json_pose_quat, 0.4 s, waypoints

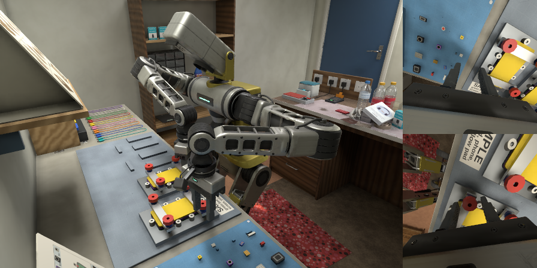R 277 138 927, 0 0 -100, 80 60 0, 47. L 373 385 965, 1 0 -100, 17 -99 0, 41. Base. Camera 648 832 1425, -48 -77 -42, -84 54 -3
{"right": {"position": [0.277, 0.138, 0.927], "rotation": [0.001, 0.450, 0.893, 0.000], "gripper": 0.047}, "left": {"position": [0.373, 0.385, 0.965], "rotation": [0.001, -0.996, -0.085, -0.003], "gripper": 0.041}, "base": [0.000, 0.000, 0.000]}

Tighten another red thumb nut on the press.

{"right": {"position": [0.277, 0.132, 0.948], "rotation": [0.000, 0.005, 1.000, 0.000]}, "left": {"position": [0.374, 0.385, 0.965]}}
